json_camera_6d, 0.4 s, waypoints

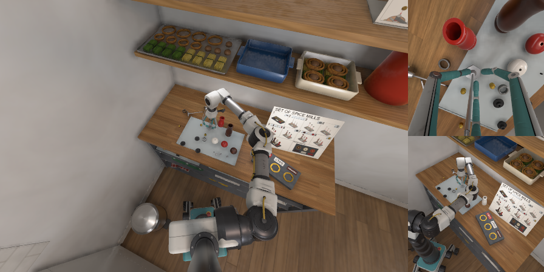R 52 -79 1140, 1 49 87, -37 81 -45, 29, tips 0 -21 200, 18 11 199, -18 11 199. Base. Camera 1010, 0 -48 -88
{"arm": {"position": [0.052, -0.079, 1.140], "rotation": [0.930, 0.317, -0.185, -0.367, 0.814, -0.451], "gripper": 0.029, "thumb": [0.000, -0.021, 0.200], "index": [0.018, 0.011, 0.199], "middle": [-0.018, 0.011, 0.199]}, "base": [0.000, 0.000, 0.000]}

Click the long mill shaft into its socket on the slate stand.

{"arm": {"position": [0.046, -0.076, 1.162], "rotation": [0.931, 0.320, -0.176, -0.366, 0.816, -0.448], "gripper": 0.030, "thumb": [0.000, -0.022, 0.200], "index": [0.019, 0.011, 0.199], "middle": [-0.019, 0.011, 0.199]}, "base": [0.000, 0.000, 0.001]}
